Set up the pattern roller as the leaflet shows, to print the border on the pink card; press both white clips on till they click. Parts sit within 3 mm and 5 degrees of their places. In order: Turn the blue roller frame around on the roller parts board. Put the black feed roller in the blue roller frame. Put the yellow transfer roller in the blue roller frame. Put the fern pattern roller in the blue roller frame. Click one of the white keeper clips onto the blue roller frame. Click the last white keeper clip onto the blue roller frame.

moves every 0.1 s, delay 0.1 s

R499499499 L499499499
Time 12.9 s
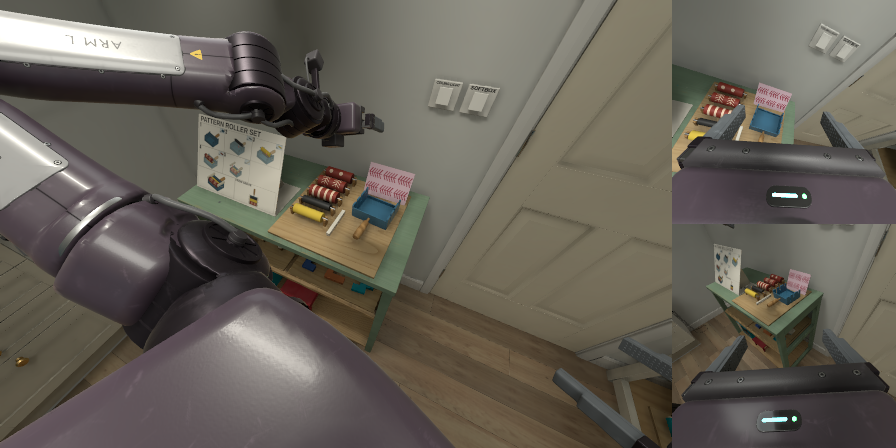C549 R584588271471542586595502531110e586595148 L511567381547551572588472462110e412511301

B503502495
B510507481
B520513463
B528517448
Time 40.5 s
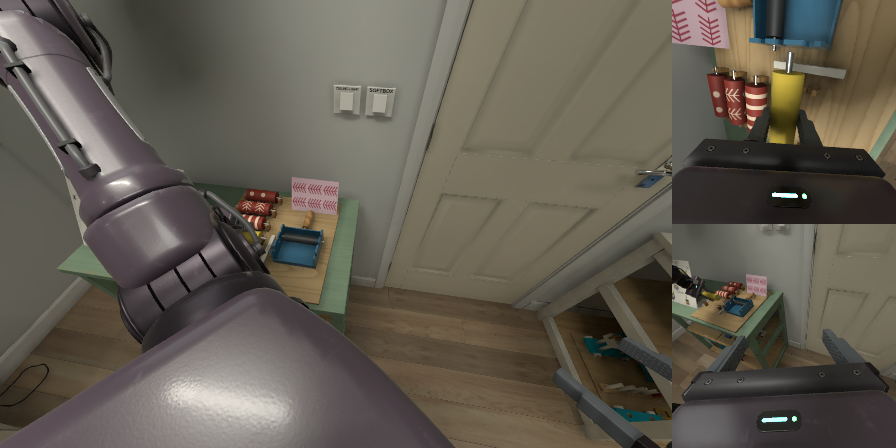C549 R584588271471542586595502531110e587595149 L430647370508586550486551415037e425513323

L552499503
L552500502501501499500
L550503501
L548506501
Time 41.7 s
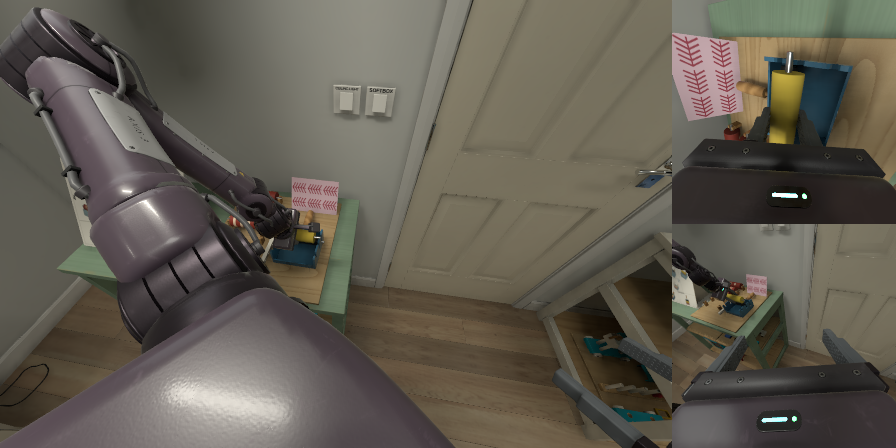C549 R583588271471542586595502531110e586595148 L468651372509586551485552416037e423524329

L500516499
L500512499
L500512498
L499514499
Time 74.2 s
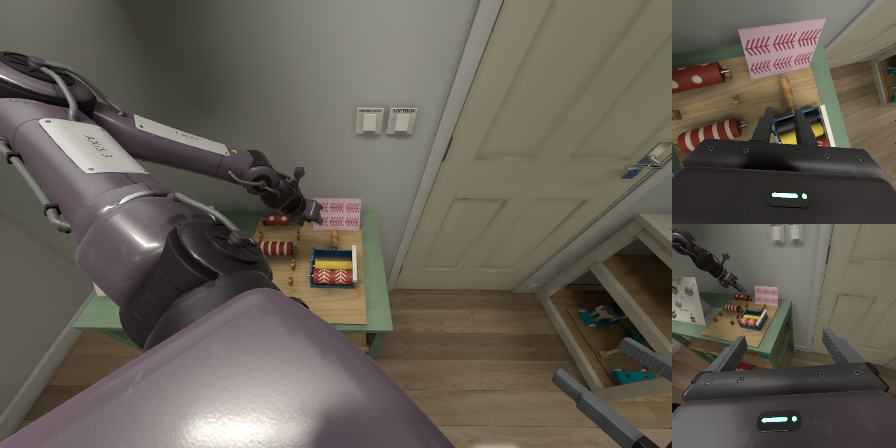C549 R583588271471542586595502531110e586595148 L483641379535586537590481461036e412530321

L492512520497514486540
L491512520497514486540
L492512519496513486538
L492512519496513487500
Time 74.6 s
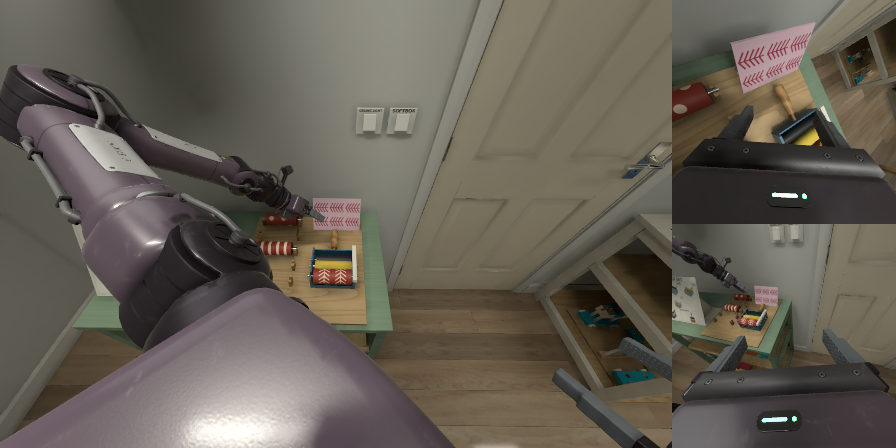C549 R584588271471542586595502531110e586595148 L479647388558578522574461445094e414535325

L491512519497513487500
L491511519497513487500
L492510518497513487500
L494507514498510489500
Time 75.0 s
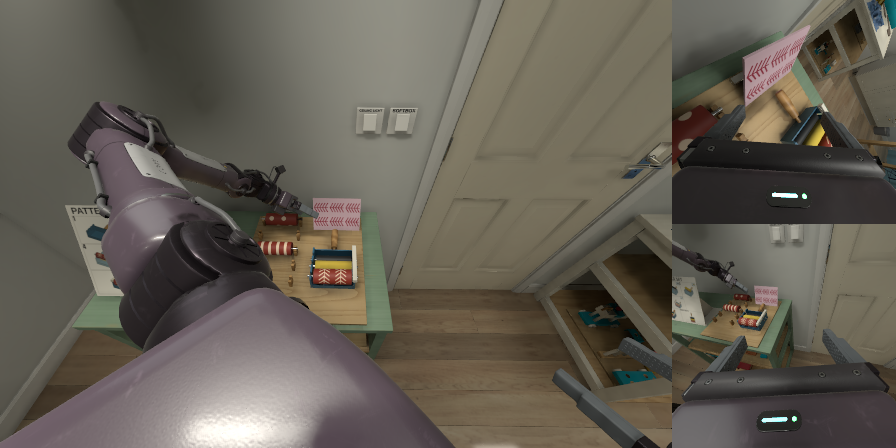C549 R584588271471542586595502531110e586595148 L476652397576565505552445434110e419548333

L495505512498508492500
L498503510499508493500
L497504508499508493500
L491507508499506494500
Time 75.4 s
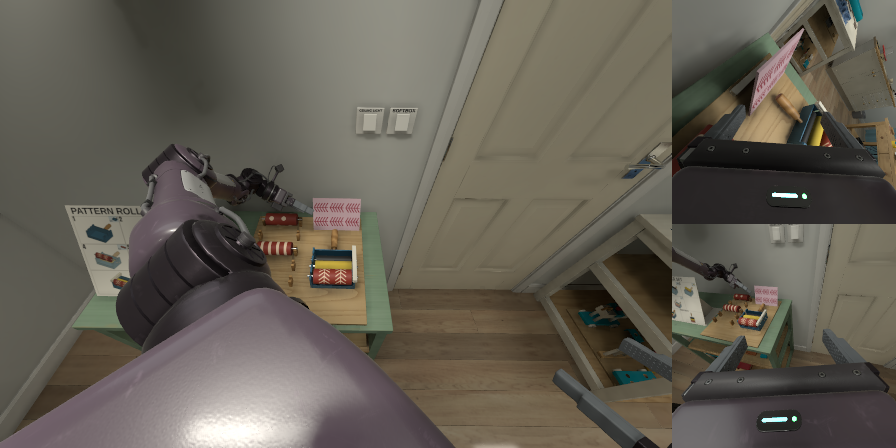C549 R584588270471542586595502531110e586595148 L475655402583555491534437430110e429568339

L489507506499504495500
L495501502499502496500
hold
L500497500
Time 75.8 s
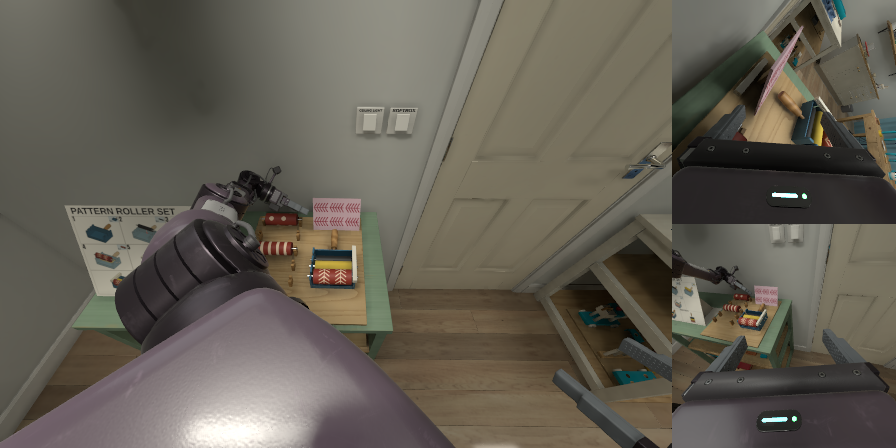C549 R583588270471542586595502531110e586595148 L471658404586549485526434430110e440588337

hold
hold
hold
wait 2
L501498498
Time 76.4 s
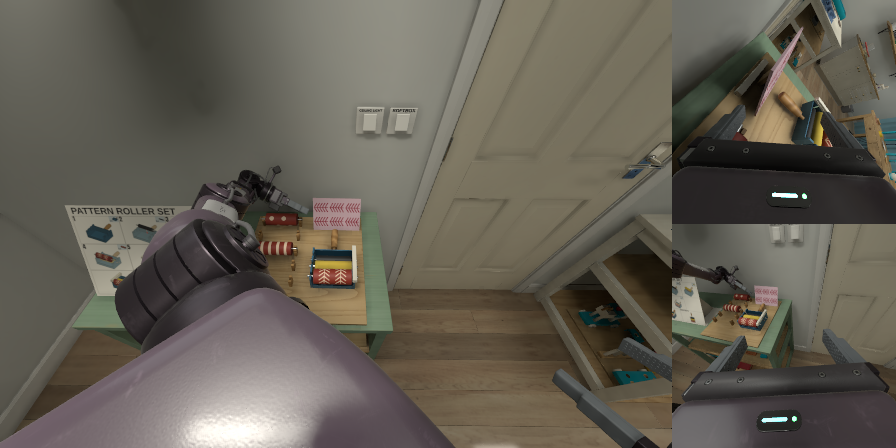C549 R583588270471542586595502531110e586595148 L471657405586550486527434430110e440588337

hold
L500498498
hold
hold
L507501498
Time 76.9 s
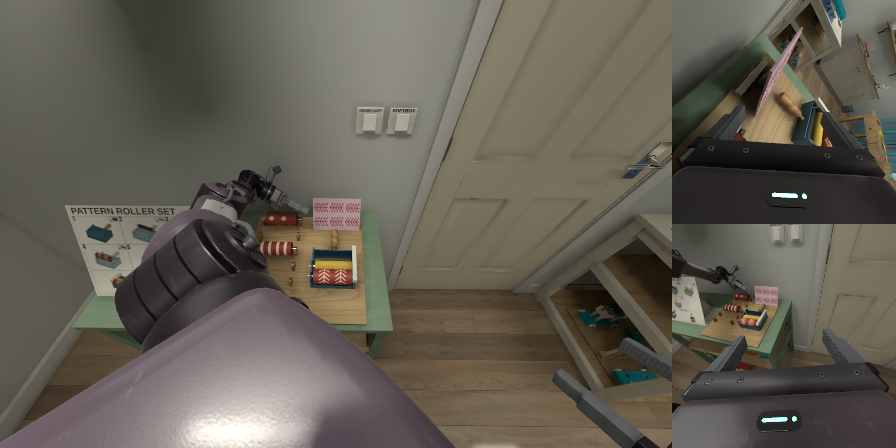C549 R583588270471542586595502531110e586595148 L472657405586550486527434430110e440587337

L517505498
L523508500501500500500
L522510502504499501500
L520510504506498501500
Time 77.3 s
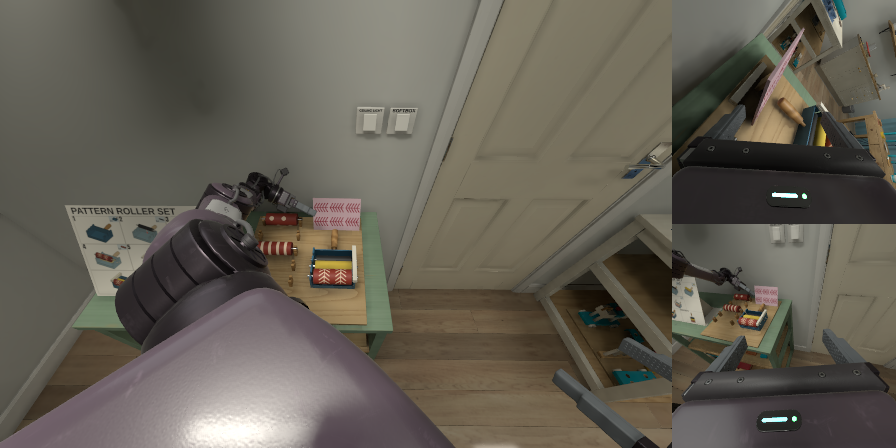C549 R583588270471542586595502531110e586595148 L479660405586550487527435429110e442588338

L519510505506497501500
L517509504506497501500
L514507501506498501500
L513505499506499501500
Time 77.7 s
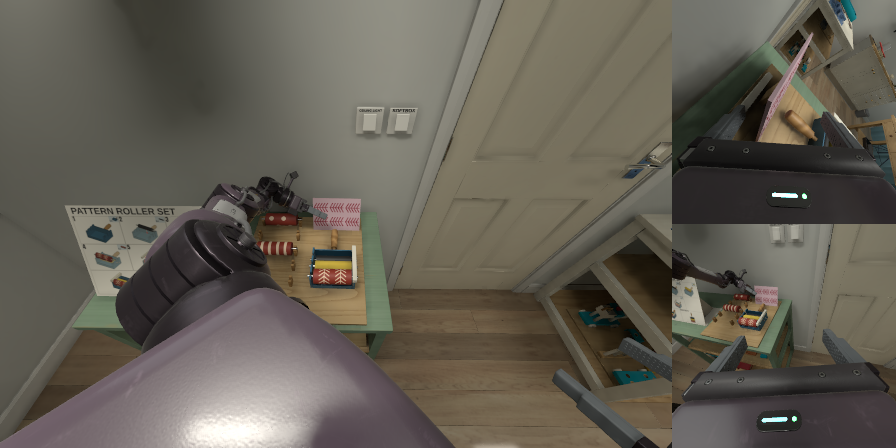C549 R583588270471542586595502531110e586595148 L487665408585552494530442424110e445589338

L511503498505499501500
L511503497505499501500
L510503497505499501500
L507502497504499501500
